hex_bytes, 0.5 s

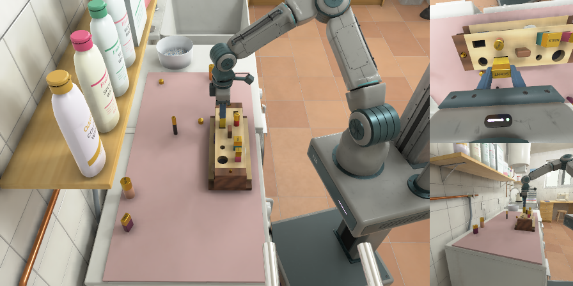R 21 868 927, 0 100 0, 0 0 -100, 39. Base. Camera 1038, -1 75 66, 100 1 0

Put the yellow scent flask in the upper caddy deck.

8077F488B7E47E3800B75800800800
